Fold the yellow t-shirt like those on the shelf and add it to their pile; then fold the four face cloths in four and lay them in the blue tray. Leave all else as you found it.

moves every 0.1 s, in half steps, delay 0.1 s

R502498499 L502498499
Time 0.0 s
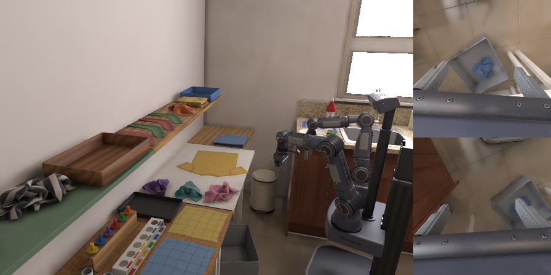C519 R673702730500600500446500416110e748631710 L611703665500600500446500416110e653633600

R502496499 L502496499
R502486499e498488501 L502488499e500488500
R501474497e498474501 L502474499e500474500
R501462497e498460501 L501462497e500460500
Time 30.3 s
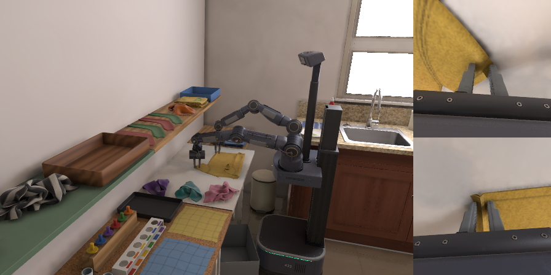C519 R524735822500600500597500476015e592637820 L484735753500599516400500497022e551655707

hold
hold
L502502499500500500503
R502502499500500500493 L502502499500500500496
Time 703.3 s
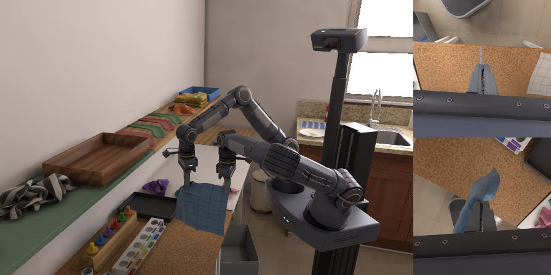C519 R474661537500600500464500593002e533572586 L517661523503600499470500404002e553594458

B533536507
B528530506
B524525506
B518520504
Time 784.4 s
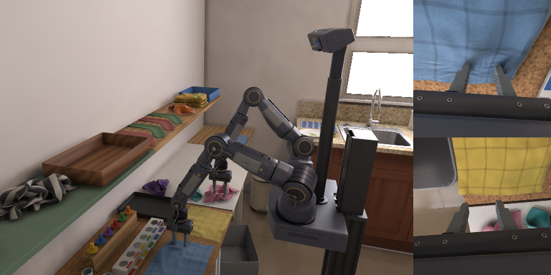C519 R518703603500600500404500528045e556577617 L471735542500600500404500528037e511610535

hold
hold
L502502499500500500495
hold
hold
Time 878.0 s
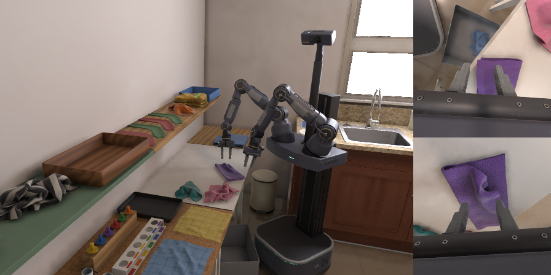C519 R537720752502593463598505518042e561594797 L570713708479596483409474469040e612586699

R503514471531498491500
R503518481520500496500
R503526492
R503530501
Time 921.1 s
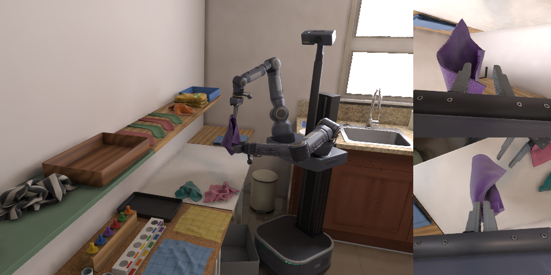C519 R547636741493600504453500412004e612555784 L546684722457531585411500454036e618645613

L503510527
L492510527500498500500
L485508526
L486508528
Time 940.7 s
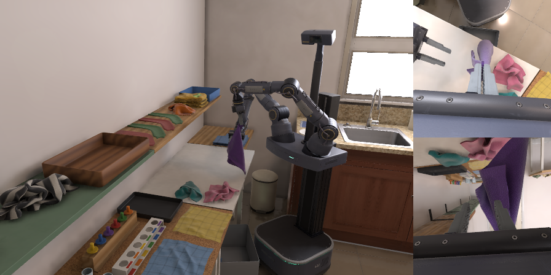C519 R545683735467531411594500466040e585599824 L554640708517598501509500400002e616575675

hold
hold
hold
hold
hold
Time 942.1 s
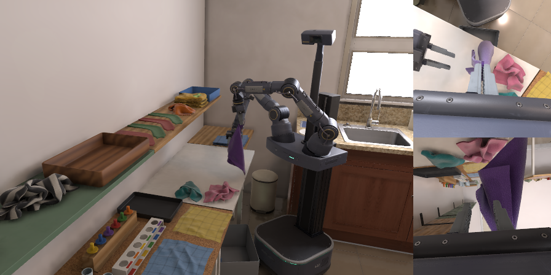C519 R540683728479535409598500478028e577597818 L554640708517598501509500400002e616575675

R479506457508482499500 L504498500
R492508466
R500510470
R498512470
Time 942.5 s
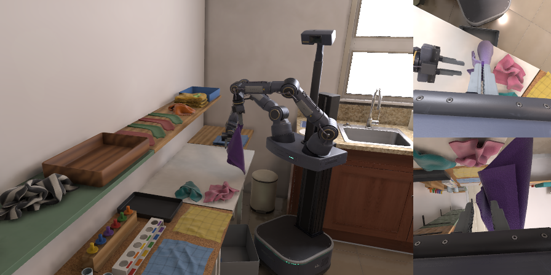C519 R537686720487539409599500486028e570599812 L554639708517598501509500400002e616575675

R498512470
R499510472
R500504480
hold
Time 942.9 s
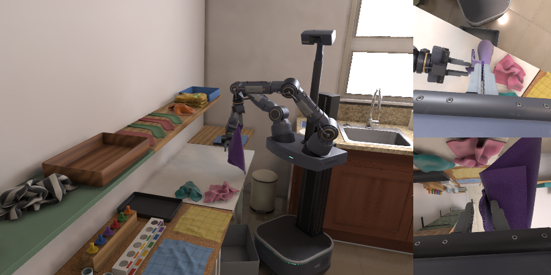C519 R536688715487539409599500486028e567603812 L554640708517598501509500400002e616575675

hold
R504498500500500500472
hold
hold
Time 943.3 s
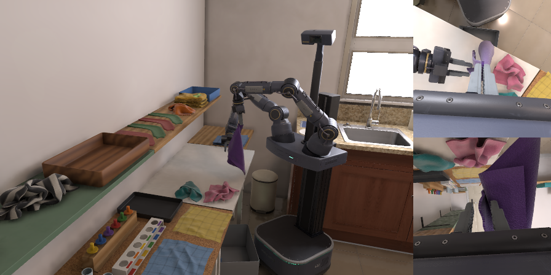C519 R536688715487539409599500486028e567603812 L554640708517598501509500400002e616575675

hold
hold
hold
hold
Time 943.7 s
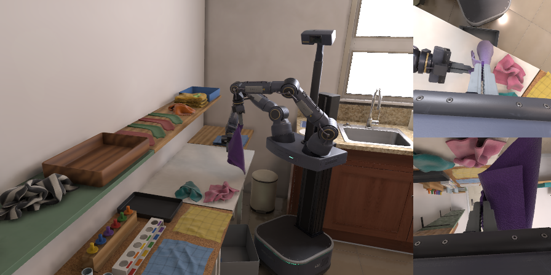C519 R536688715487539409599500486003e567603812 L554640708517598501509500400002e616575675

hold
hold
hold
hold
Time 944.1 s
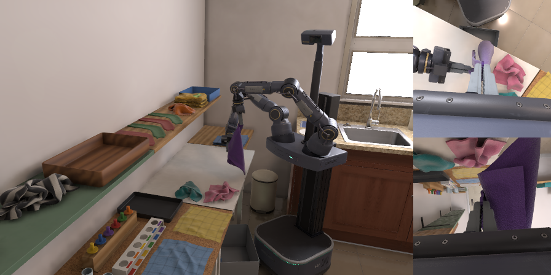C519 R536688715487539409599500486003e567603812 L554640708517598501509500400002e616575675

hold
hold
hold
hold
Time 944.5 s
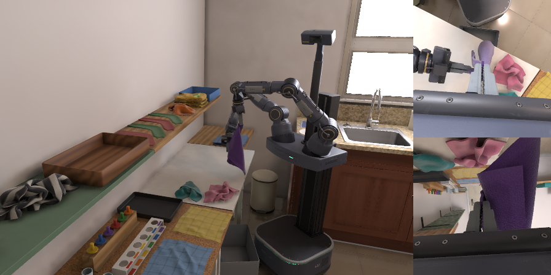C519 R536688715487539409599500486003e567603812 L554640708517598501509500400002e616575675

hold
hold
hold
hold
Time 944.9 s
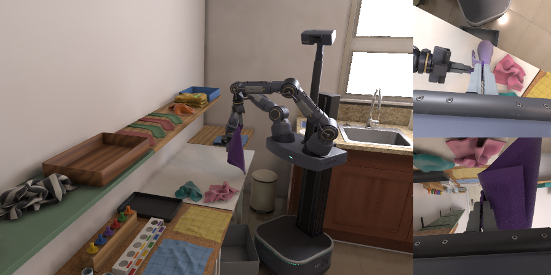C519 R536688715487539409599500486003e567603812 L554640708517598501509500400002e616575675

hold
R502488521513494499500 L512500497500514500500
R502476545527490497500 L521500498501530502500
R501468558536488498500 L524500496501536502500
R505468557534486498500 L524500494501536502500
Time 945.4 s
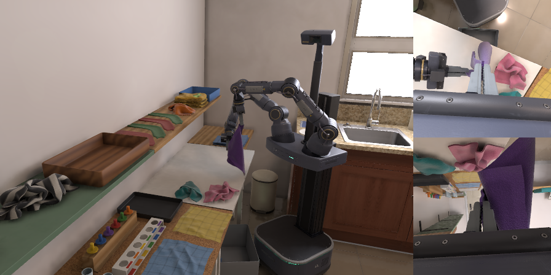C519 R536685721491550414599500490003e571588804 L557640708517599499495500400002e618573674

R509470557534486498500 L515504494499538503500
R515472561534486498500 L509508492499538503500
R521472560535486500500 L507510491501538502500
R522474562535486500500 L505512491501538502500
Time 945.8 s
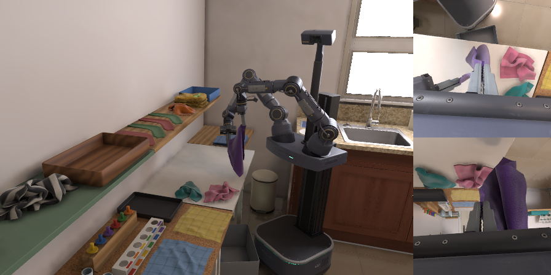C519 R538678735500571430600501500003e580572795 L559642706515599495467500406002e619572672

R524476557535486500500 L504516494501538502500
R523478553536486502500 L504524498501538502500
R522480547534486503500 L504528500501538502500
R522480547536486502500 L506530504501538502500
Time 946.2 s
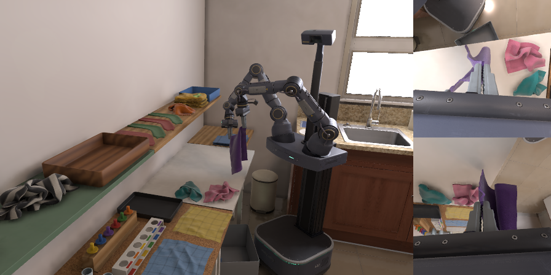C519 R542674746504586449600501510003e589564789 L559646706512599492443500418002e619573671

R519482544534486503500 L509532507502538504500
R513486540533486506500 L515536511503536503500
R510486539535486507500 L518540512503538501500
R509486537535486507500 L519542514503538501500
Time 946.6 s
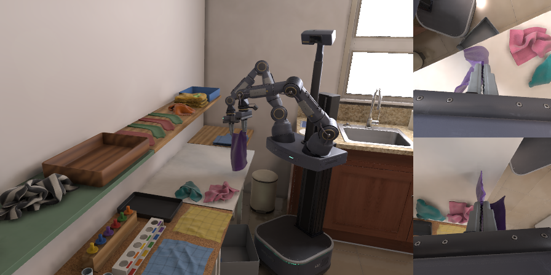C519 R545671754506595468598500518003e596559785 L561653707508599491426500433002e618573670

R509488537534486509500 L518546516501538502500
R510490535534486509500 L517550519501538502500
R512490532533486510500 L515552520503536501500
R508490529532486508500 L514548518503534501500
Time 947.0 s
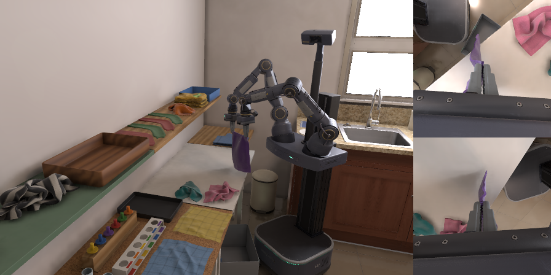C519 R547669762501600496596500528003e601557784 L564664711505599490409500458002e616575670

R506492519520492507500 L511530511503522501500
R503496507
R504498500 L504500498500502500500
hold
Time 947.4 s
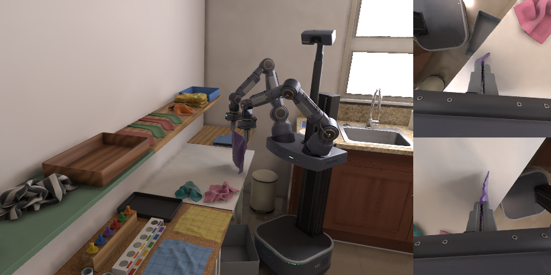C519 R547668765498600505595500532003e602557784 L565668713503599490405500467002e615576670

hold
hold
hold
R502498499500498500500
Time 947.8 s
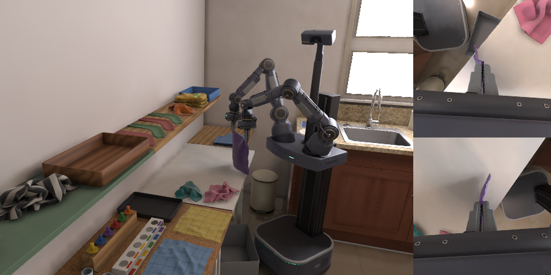C519 R547668765498600504595500532003e602557784 L565668713504599490405500468002e615576671

hold
hold
hold
hold
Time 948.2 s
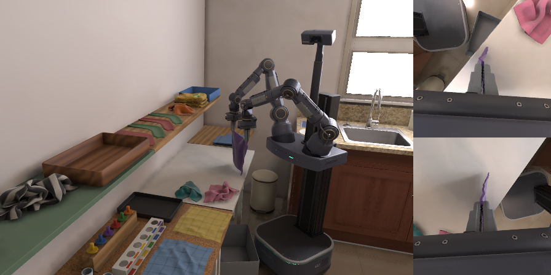C519 R547668765498600504595500532003e602557784 L565668713504599490405500467002e615576671

hold
hold
hold
hold
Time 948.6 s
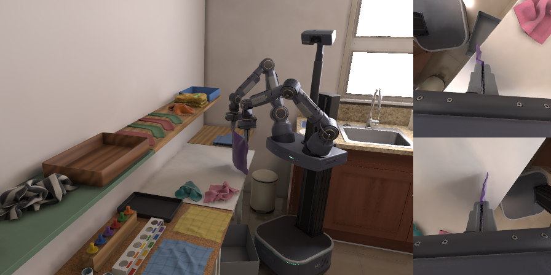C519 R547668765498600504595500532003e602557784 L565668713504599490405500467002e615576671

hold
hold
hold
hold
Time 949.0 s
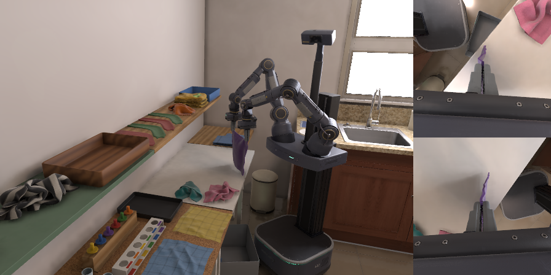C519 R547668765498600504595500532003e602557784 L565668713504599490405500467002e615576671

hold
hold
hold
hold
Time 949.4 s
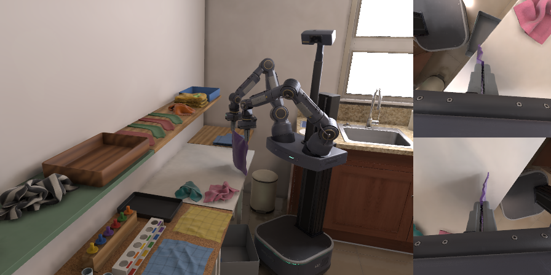C519 R547668765498600504595500532003e602557784 L565668713504599490405500467002e615576671

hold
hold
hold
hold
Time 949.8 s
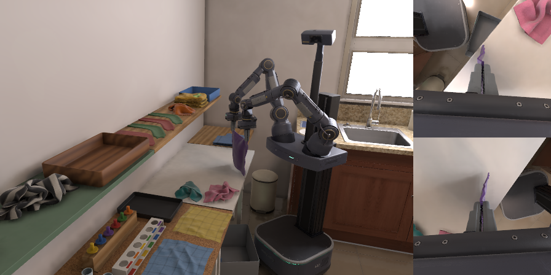C519 R547668765498600504595500532003e602557784 L565668713504599490405500467002e615576671

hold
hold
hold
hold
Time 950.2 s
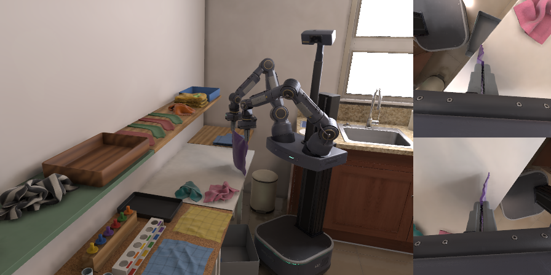C519 R547668765498600504595500532003e602557784 L565668713504599490405500467002e615576671

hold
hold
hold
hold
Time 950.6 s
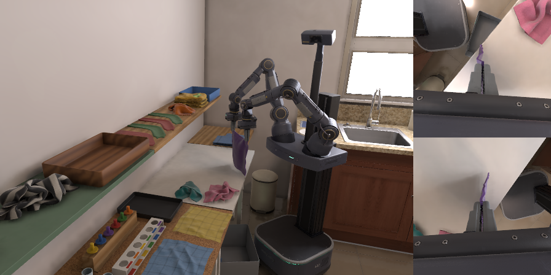C519 R547668765498600504595500532003e602557784 L565668713504599490405500467002e615576671

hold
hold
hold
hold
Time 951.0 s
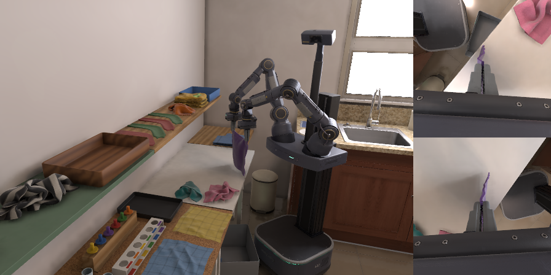C519 R547668765498600504595500532003e602557784 L565668713504599490405500467002e615576671

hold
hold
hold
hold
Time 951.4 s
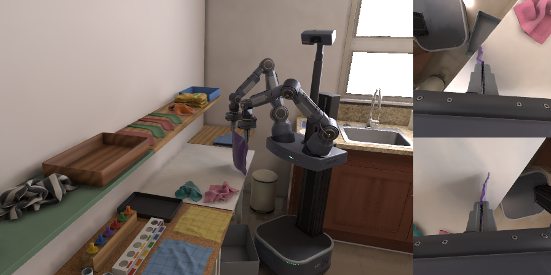C519 R547668765498600504595500532003e602557784 L565668713504599490405500467002e615576671

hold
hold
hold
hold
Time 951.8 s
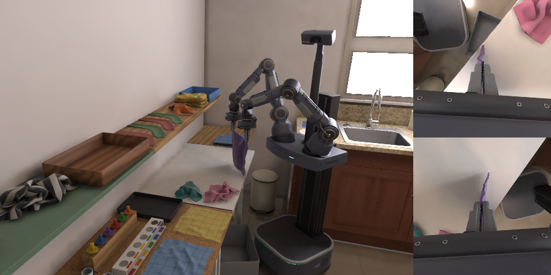C519 R547668765498600504595500532003e602557784 L565668713504599490405500467002e615576671

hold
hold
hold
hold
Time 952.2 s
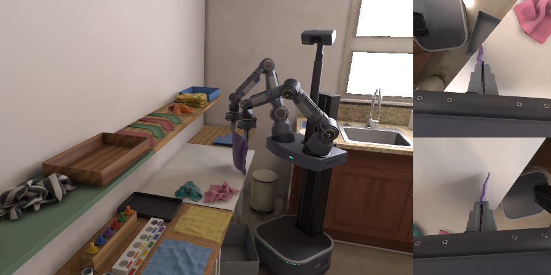C519 R547668765498600504595500532003e602557784 L565668713504599490405500467002e615576671

R504500498 L502500499
R501514497 L499514498
R497528497 L497528497
R495538498 L494538496
R492536497 L491536495
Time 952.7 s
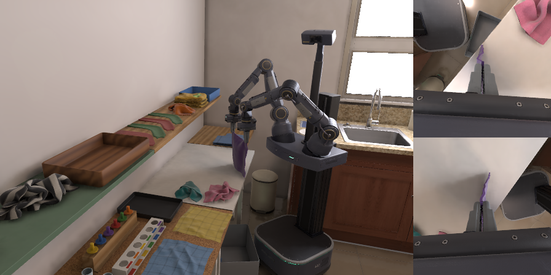C519 R546673764498600504595500532003e597558783 L564673712504599490405500467002e613578671

R482530493501500502500 L481532491499500503500
R468524486500500504500 L469526487500500504500
R460522482498500505500 L461522484498500505500
R458524483498500505500 L458522483498502505500
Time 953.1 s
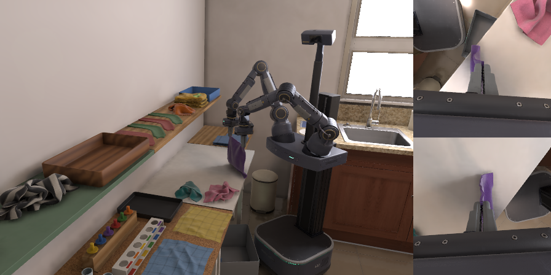C519 R539680762496600504595502532003e589562782 L557680710502599489406498467002e609583672

R459526485499500507500 L459528485499502507500
R459530485497500508500 L459532485499500509500
R461532486498500510500 L461532484498500510500
R461532486498500510500 L461532484497500508500
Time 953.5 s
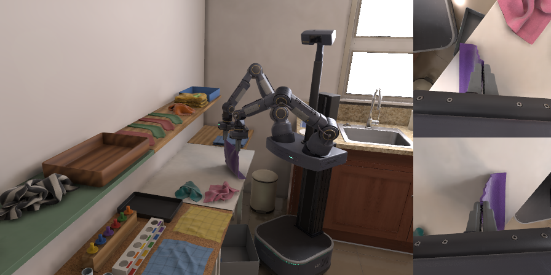C519 R530687759491600502595508532003e580566781 L548687707496599488406492468002e605589673

R461532484498498510500 L461532486497500508500
R461532484497498508500 L461534486498500510500
R459534485497500508500 L461536484498502510500
R457538486498500510500 L459538485496500510500
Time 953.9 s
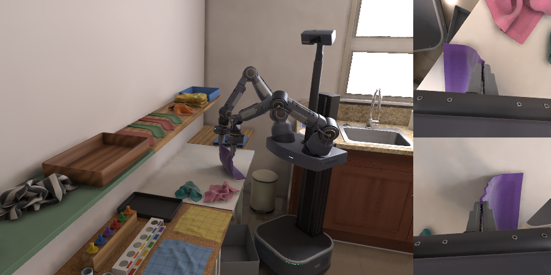C519 R521694756486599500594513532003e572572778 L539694704491599486406487468002e602595675

R456540484496500510500 L456540484496500510500
R459540485496500510500 L459540485496500510500
R459540485497500512500 L458540483498500510500
R461536484498500512500 L461538484498500510500
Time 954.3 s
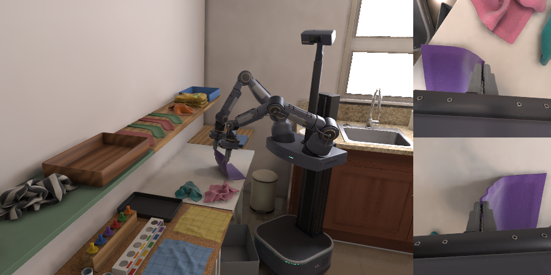C519 R513702753480598498593520532003e563579775 L531702701486598483407481468002e598603677

R477520488 L476522489499500507500
R492506497
R502498499 L502498499
L504498500
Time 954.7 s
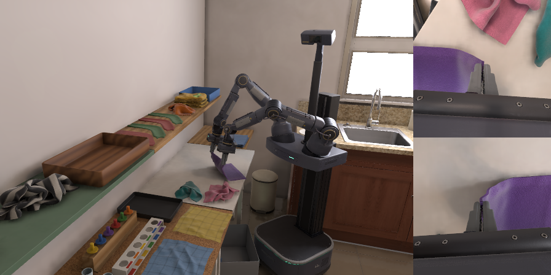C519 R510705752477597498592522531003e561581772 L528705700483597483408478468002e597607678

hold
hold
hold
R521500508499500503500 L523502508499500503500e504490498
R540504518498500505500 L541506515498500505500
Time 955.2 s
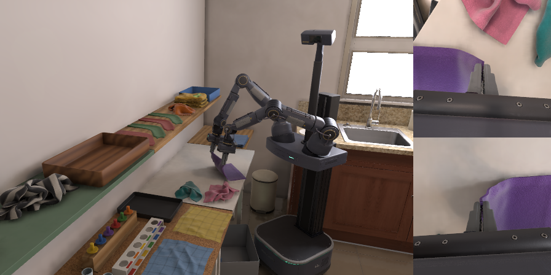C519 R511705752477597498592523531003e561581772 L529705700482597483408478468002e597606678

R551508524498500505500 L552506521
R551510524498500505500 L552506519498500505500
R546512522498500505500 L546512517498500505500
R541516519 L541516515498500505500
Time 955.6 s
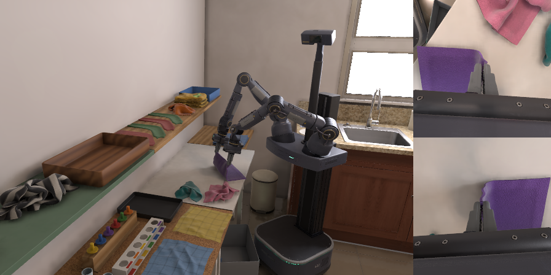C519 R521707757473596496591527531003e563578769 L539707704479596481409474469002e600600681

R538518517500500504500 L539520514500500504500
R539520516500500504500 L541520515500502504500
R541518515498500505500 L540518513498500505500
R540520518498500505500 L541520515498500505500
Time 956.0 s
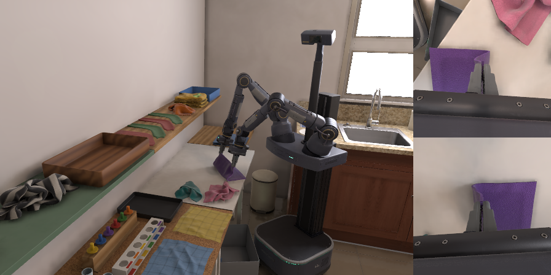C519 R529712761470595495590530530003e561579759 L547712708475595480410470469002e602597686

R542530517499500507500 L541530515497500508500
R543542514498500510500 L543542514497500508500
R543546514498500510500 L543546514497500508500
R541546515498500510500 L542546512498500510500
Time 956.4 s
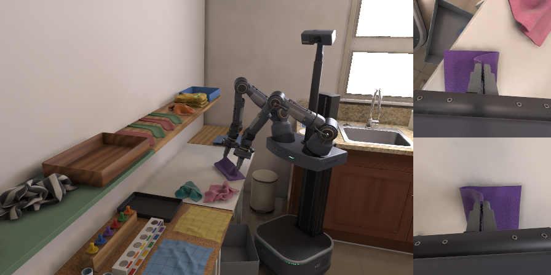C519 R537721764465593493589535530003e555589747 L556721711470593478411465470002e604598697

R533540512498500510500 L535540511497500508500
R525536507 L527536506499500507500
R518532506498500505500 L518532506498500505500
R517530504498500505500 L517532504498500505500
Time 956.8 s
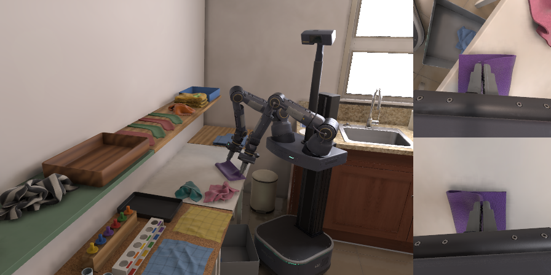C519 R542728766461592492587540530003e549601744 L560728712466591477413460470002e607602709

R512520503 L512520503
R506506499
hold
hold
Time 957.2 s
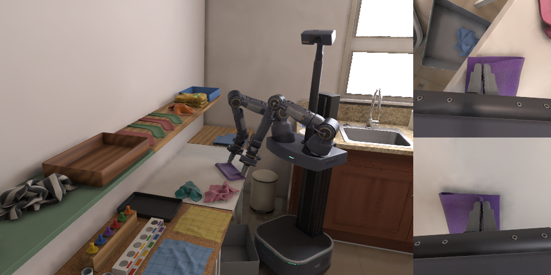C519 R543730766460591492587541530003e547606744 L561730712466591477413460470002e609604713

R502500499500500500510 L502500499500500500510
R502500499500500500511 L503500501500500500511
hold
R504500500501500502517 L504500500501500502518
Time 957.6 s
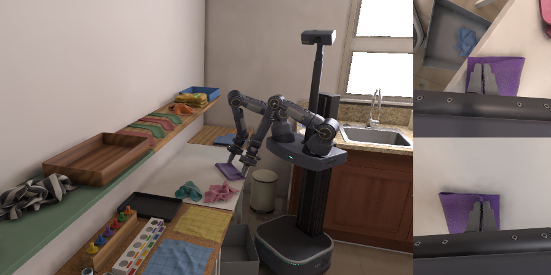C519 R543730766460591492587540530003e547606744 L561730713466591477413460470013e608604713

R504502500 L504502498
R504500500500500500519 L504500500
R509492501 L510492502
R517484504500500500514 L516484506
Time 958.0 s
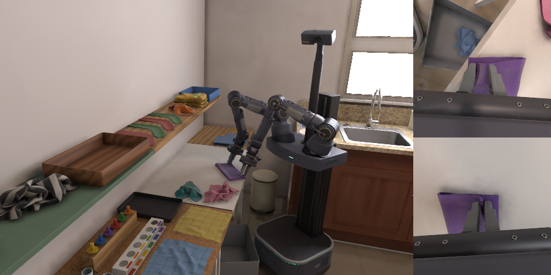C519 R544730766460591492587540530022e547606744 L563730713465591477414459470020e609604714

R521480504 L518480507
R521480504 L519480509500500500503
R519480505 L518482507
R519476505500500500508 L519478509500500500510
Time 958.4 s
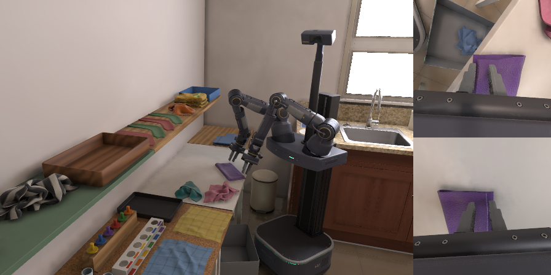C519 R547727767460591492587540530022e548604744 L565727715465591477414459470020e612600715

R523462508 L523462508
R525452507 L525452507
R519464505 L519464503
L510484502
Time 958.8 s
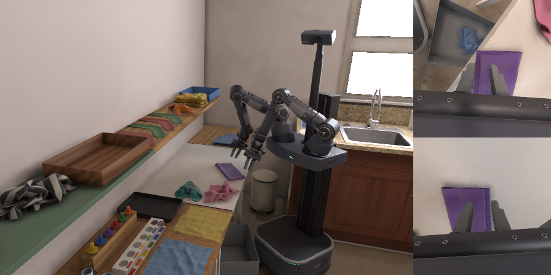C519 R552719769460591492587540530030e551596747 L570719716465591477414459470030e616593715

hold
hold
hold
hold
R500498489491514499506 L508488477507498491500
